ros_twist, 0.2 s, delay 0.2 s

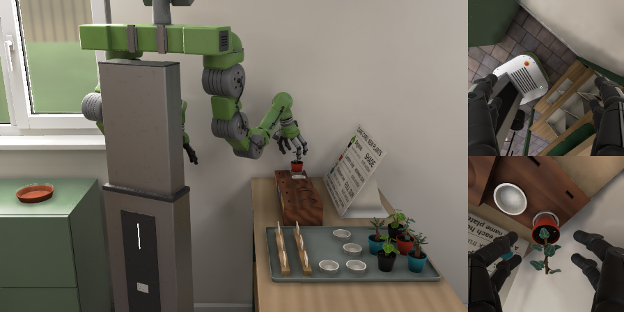R 612 -281 148, 31 -14 -94, 43 90 1, 74, tips 19 -45 146, 18 45 146, -18 45 146, -18 -45 146. L 340 150 117, 0 0 -100, 87 -49 0, 126, tips 18 74 147, 18 -74 147, -18 -74 147, -18 74 147. Base. Camera -1356 -903 797, 86 40 -31, 42 -91 -1

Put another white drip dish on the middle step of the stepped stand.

right_twist: {linear: {x: -0.145, y: -0.081, z: 0.074}, angular: {x: 0.05, y: 0.10, z: 0.00}}
right_gripper: {position: 0.075}
right_thumb: {thumb_x: 0.000, thumb_y: 0.000, thumb_z: 0.000}
right_index: {index_x: 0.000, index_y: 0.000, index_z: 0.000}
right_middle: {middle_x: 0.000, middle_y: 0.000, middle_z: 0.000}
right_ring: {ring_x: 0.000, ring_y: 0.000, ring_z: 0.000}
left_twist: {linear: {x: 0.000, y: 0.000, z: 0.000}, angular: {x: 0.00, y: 0.00, z: 0.00}}
left_gripper: {position: 0.126}
left_thumb: {thumb_x: 0.000, thumb_y: 0.000, thumb_z: 0.000}
left_index: {index_x: 0.000, index_y: 0.000, index_z: 0.000}
left_middle: {middle_x: 0.000, middle_y: 0.000, middle_z: 0.000}
left_ring: {ring_x: 0.000, ring_y: 0.000, ring_z: 0.000}
cmd_vel: {linear: {x: 0.000, y: 0.000}, angular: {z: 0.00}}
